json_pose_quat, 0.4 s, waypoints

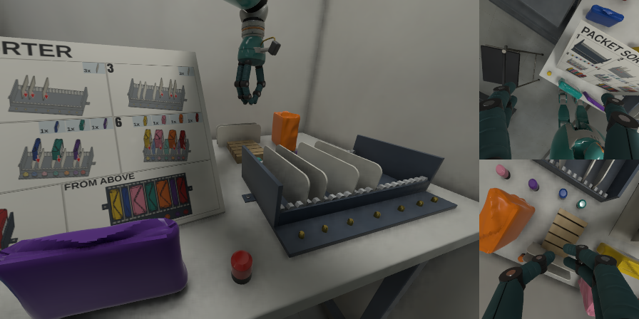R 506 -449 175, 0 -1 -100, -3 100 -1, 12, tips 0 -15 145, 12 14 146, -12 14 147. L 507 170 357, 0 0 -100, 0 -100 0, 126, tips 0 75 145, 12 -74 147, -12 -74 147. Base. Head -45 24. Camera 170 -65 203, 65 -64 -41, -71 -71 0
{"right": {"position": [0.506, -0.449, 0.175], "rotation": [0.001, 0.014, -1.000, 0.003], "gripper": 0.012, "thumb": [0.000, -0.015, 0.145], "index": [0.012, 0.014, 0.146], "middle": [-0.012, 0.014, 0.147]}, "left": {"position": [0.507, 0.170, 0.357], "rotation": [0.002, 1.000, 0.002, 0.002], "gripper": 0.126, "thumb": [0.000, 0.075, 0.145], "index": [0.012, -0.074, 0.147], "middle": [-0.012, -0.074, 0.147]}, "base": [0.000, 0.000, 0.000], "head": [-0.783, 0.420]}

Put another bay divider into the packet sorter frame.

{"right": {"position": [0.554, -0.466, 0.138], "rotation": [0.004, 0.371, -0.929, -0.003], "middle": [-0.012, 0.013, 0.147]}, "left": {"position": [0.507, 0.169, 0.357]}}
